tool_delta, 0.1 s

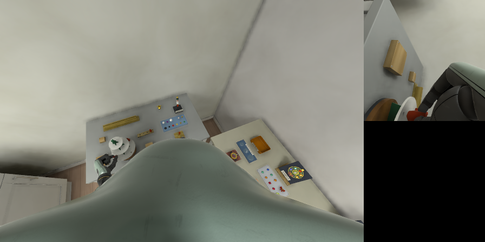R -445 804 182, 17 60 78, -96 -8 27, 0, tips 19 42 148, 22 68 150, 8 54 76, -13 52 67. Base. Camera 1718, 0 87 49, 100 0 0

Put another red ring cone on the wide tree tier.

R502500500499499500501t501509498i501492498m500500500r500500500 B500500500
